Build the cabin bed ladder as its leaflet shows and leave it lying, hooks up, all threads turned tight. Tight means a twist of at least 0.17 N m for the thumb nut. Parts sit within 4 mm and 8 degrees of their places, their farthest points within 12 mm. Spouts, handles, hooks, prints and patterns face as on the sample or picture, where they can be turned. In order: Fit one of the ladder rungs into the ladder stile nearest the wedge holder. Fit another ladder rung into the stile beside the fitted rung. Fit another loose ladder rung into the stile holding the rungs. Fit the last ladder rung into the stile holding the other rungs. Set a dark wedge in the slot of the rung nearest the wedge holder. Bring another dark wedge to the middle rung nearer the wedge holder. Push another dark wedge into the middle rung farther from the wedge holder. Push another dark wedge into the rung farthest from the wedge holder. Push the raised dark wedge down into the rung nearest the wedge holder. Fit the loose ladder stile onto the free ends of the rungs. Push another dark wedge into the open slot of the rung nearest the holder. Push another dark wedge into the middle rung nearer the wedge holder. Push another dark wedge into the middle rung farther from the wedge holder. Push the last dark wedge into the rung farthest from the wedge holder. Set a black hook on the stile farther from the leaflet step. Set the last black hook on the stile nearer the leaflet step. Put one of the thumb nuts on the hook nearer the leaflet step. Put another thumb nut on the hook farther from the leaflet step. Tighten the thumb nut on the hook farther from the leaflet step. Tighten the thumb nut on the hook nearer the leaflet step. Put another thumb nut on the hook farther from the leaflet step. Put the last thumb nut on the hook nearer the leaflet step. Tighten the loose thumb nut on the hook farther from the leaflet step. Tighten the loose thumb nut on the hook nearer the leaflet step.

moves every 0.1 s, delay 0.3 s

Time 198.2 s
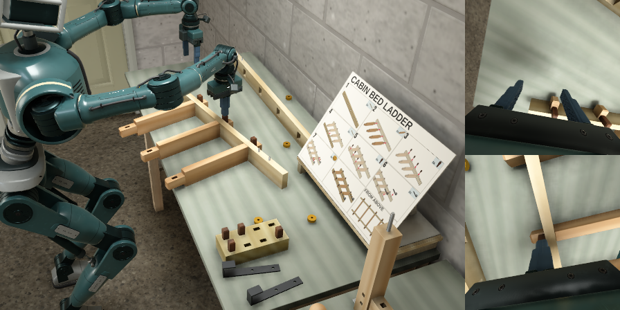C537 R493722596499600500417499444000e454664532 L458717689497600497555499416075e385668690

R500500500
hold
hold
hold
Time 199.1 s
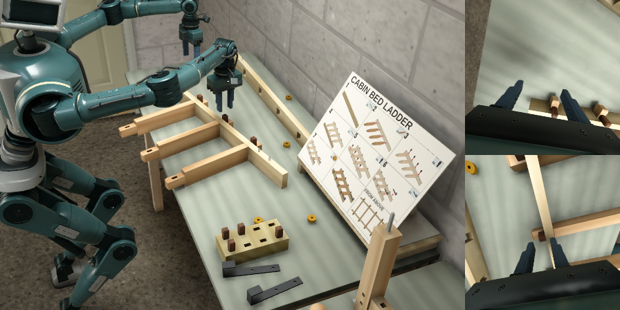C537 R492717596499600500417500444031e452662531 L457717688497600497555499416075e382668689

B496501501
B503504503
B504508506
B503512509
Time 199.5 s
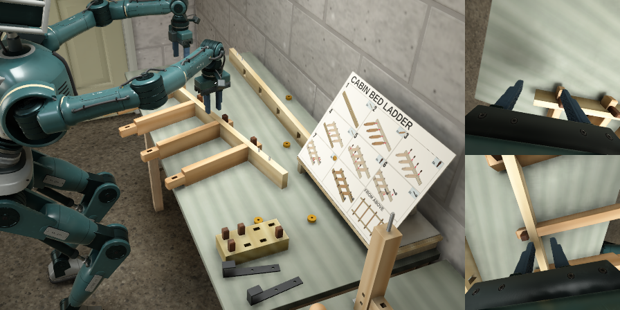C537 R483716593500600501417500444031e444662529 L448716685498600497555499417075e375668686

B503516512
B504520515
B504523517
B505525519
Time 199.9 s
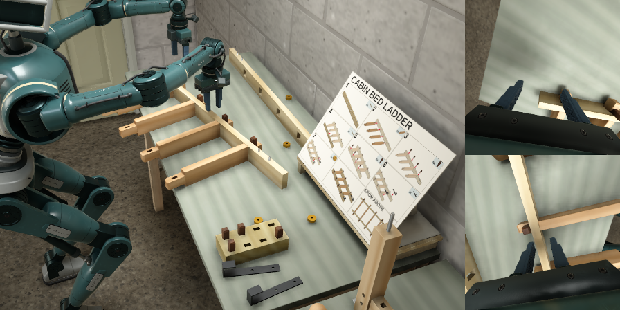C537 R483717599499600501418500443031e445662534 L446716690497600497556499417075e373668690

B506527521
B506530523
B506533524
B507535525
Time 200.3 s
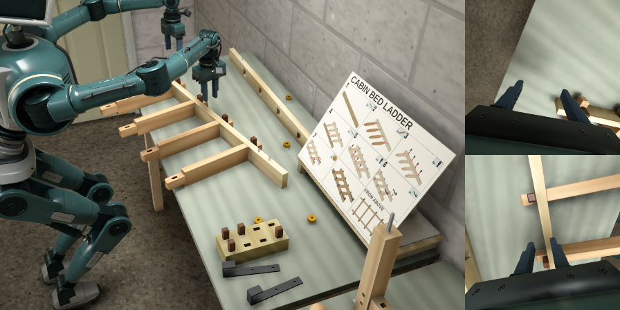C537 R479717616499600500421500439031e445662549 L438716706497600497561499420075e365668702

B507535527
B507536528
B507537528
B508538528
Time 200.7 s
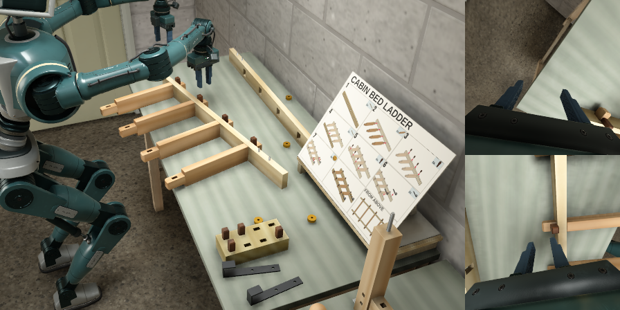C537 R471717644499600500427500432031e442662578 L423716730498600497567499426075e348668722

B508538528
B507537528
B507536528
B507535527
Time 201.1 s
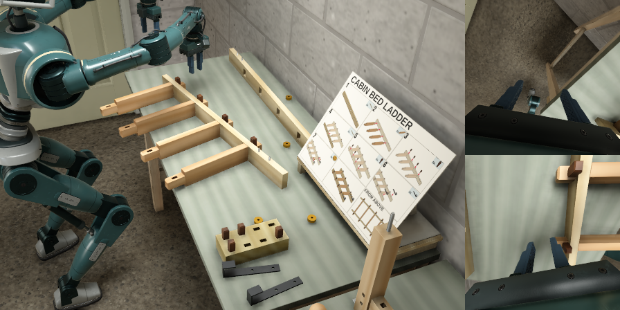C537 R462717669499600500432500427031e439662598 L407716751498600497573499431075e336668735

B507533525
B506531523
B506529521
B505526520
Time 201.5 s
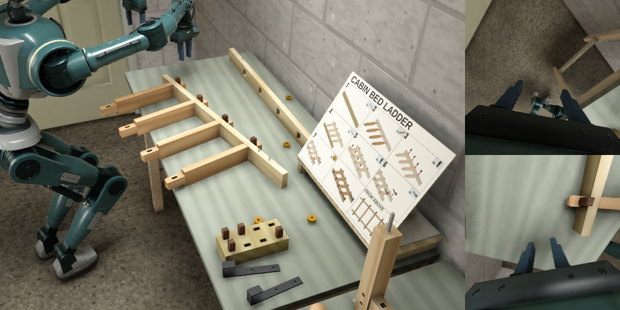C537 R450717696499600500439500421031e433662623 L388716773498600497578499438075e318668751

B505523518
B504520516
B504517513
B503514510
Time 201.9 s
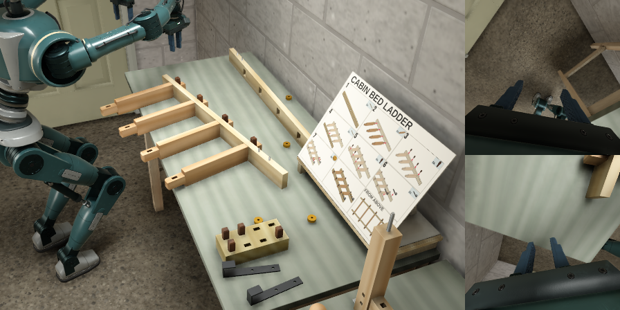C537 R439717717499600500444500417031e427662642 L372717789499600496582499443075e303668762

B502510507
B501506504
B501502502
B506497500
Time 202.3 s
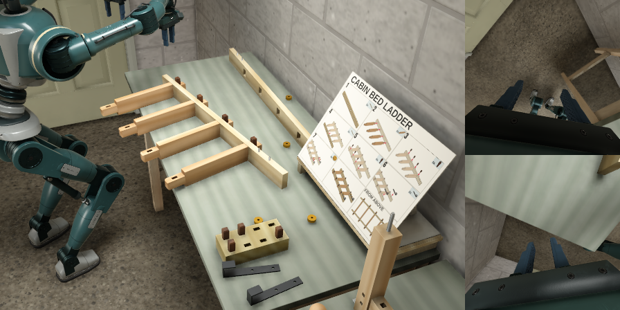C537 R431717729499600500448500415031e422662654 L361717798499600496585499447075e294668768

B512494500
B514494500
hold
B502499500
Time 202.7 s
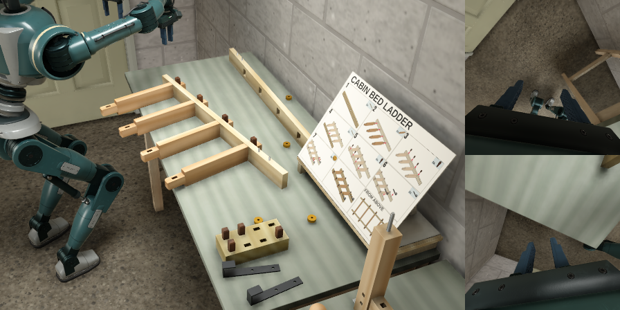C537 R430717731500600500448500414031e422662657 L360716800499600496585499448075e293668770

hold
B501499500
B503499500
B504498500
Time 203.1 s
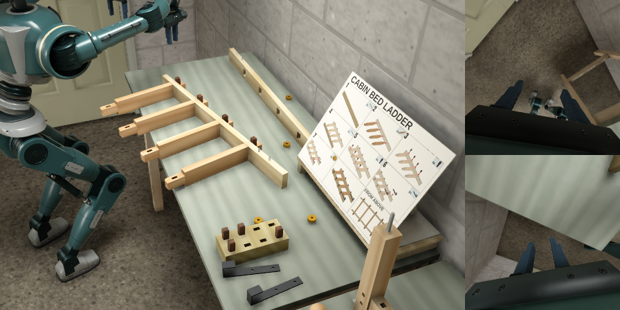C537 R434717733499600500448500414031e426662658 L364717802499600496585499448075e297668771

B505498500
B505498500
B506497500
B507497500
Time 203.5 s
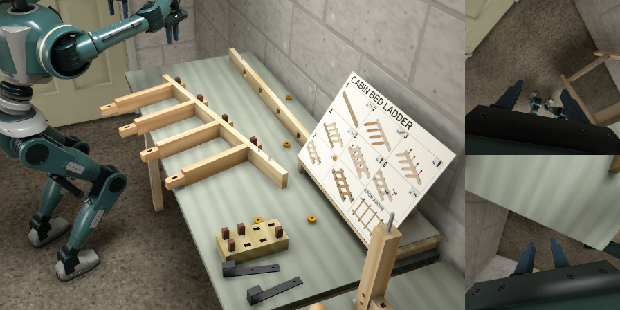C537 R435717733499600500448500414031e427662658 L365716802499600496585499448075e298668772

B507497500
B508496500
B508496500
B508496500
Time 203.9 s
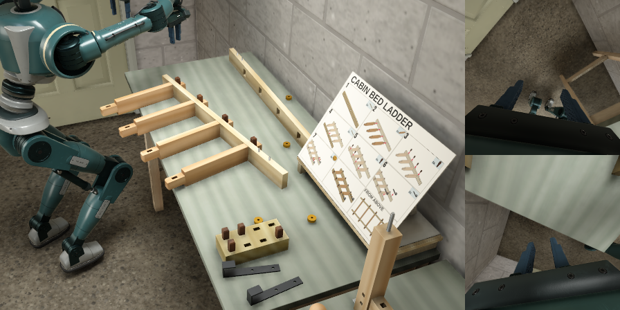C537 R438717734499600500448500414031e430662659 L368716803499600496585499448075e301668773

B509496500
B509496500
B509496500
B510495500
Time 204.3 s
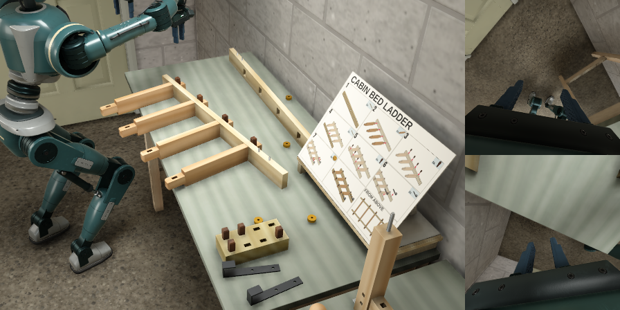C537 R442717735499600500448500414031e434662661 L371717804499600496585499448075e304668774

B510495500
B509496500
B509496500
B509496500
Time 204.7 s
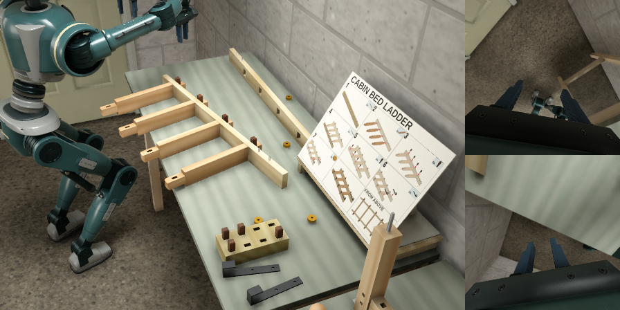C537 R447717737499600500448500414031e439662663 L376716806499600496585499448075e310668776

B509496500
B509496500
B509496500
B508496500
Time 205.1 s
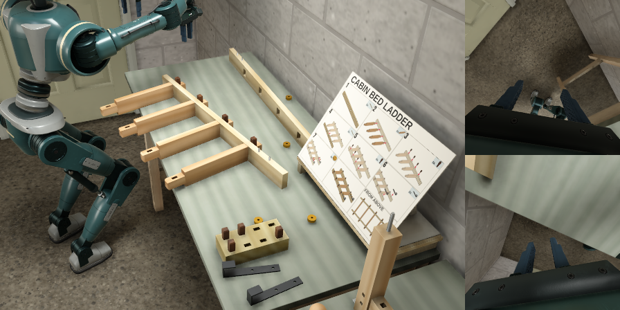C537 R450717739499600500448500414031e442662664 L380716808499600496585499448075e313668777

B507496500
B507497500
B506497500
B505497500
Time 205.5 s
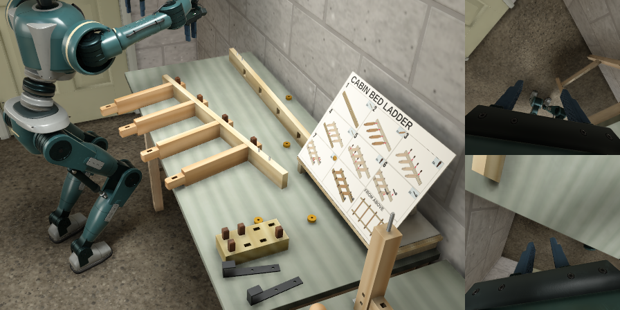C537 R454717740499600500448500414031e446662666 L384717809499600496585499448075e317668779

B505498500
B504498499
B503498500
B503499500
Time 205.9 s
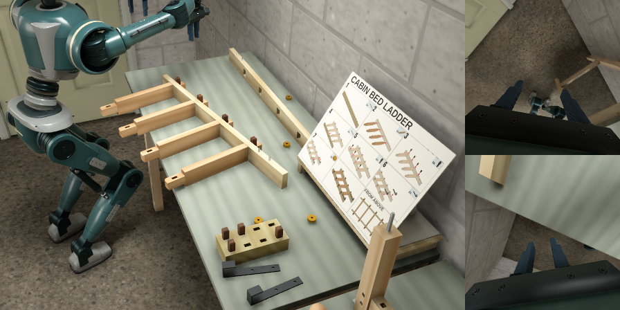C537 R457717741499600500448500414031e449662667 L387717810499600496585499448075e320668780

hold
hold
hold
hold
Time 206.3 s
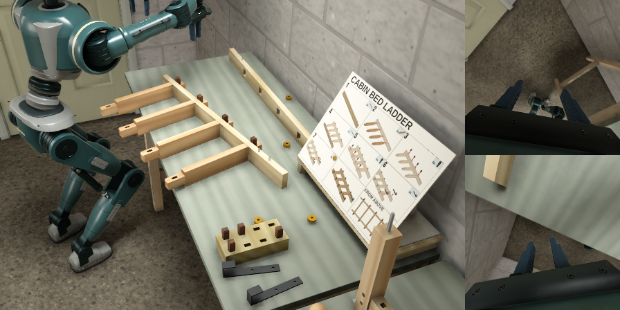C537 R459717742499600500448500414031e451662667 L388716811499600497585499447075e322668780

hold
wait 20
R507498492500502500515
R515496483501504500500
R523497473501505499500
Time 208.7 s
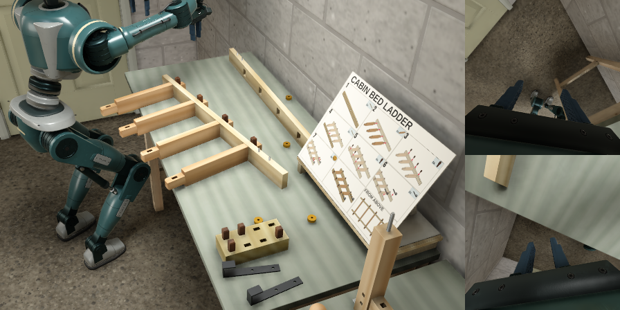C537 R459717742499600500448500414031e451662667 L389716811499600496585499447075e322668781

R529498466501507499500
R532499462501508499500e516498463
R533499462501508499500e513498464
R532499462501508499500e510498464
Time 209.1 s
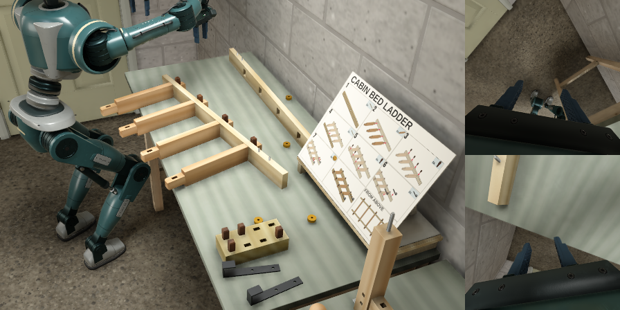C537 R467716733500600501443501418046e455662660 L389716811499600496585499447075e322668781

R532499462501508499500
R532499462501508499500
R533499462501508499500
R532499462500507499500
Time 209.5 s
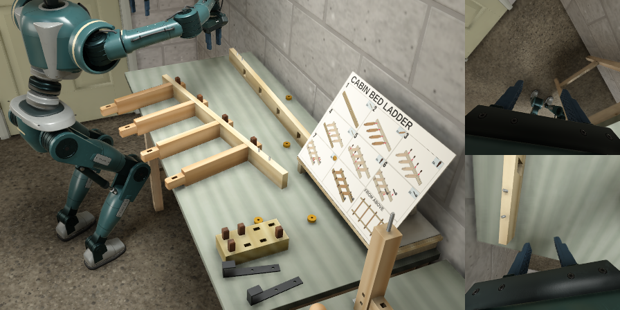C537 R481715716502600503433504426046e461661643 L389717811499600496585499447075e322668781

R532499461500508499500e501500472
R532499462501508499500
R533499462501508499500
R532499462500508499500
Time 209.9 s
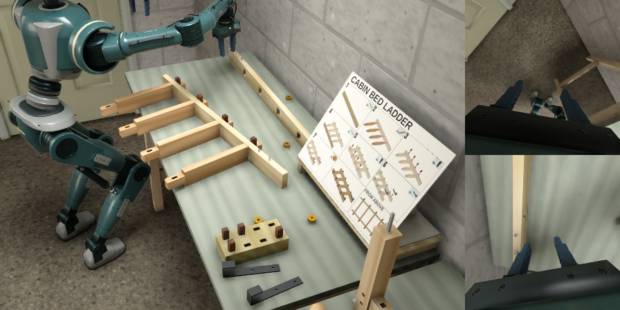C537 R496715699504600504425506435046e463662629 L389716811499600496585499447075e322668781

R532499462500508499500
R532499462501508498500
R532499462501508498500e498501486
R532499462500508498500e499499492
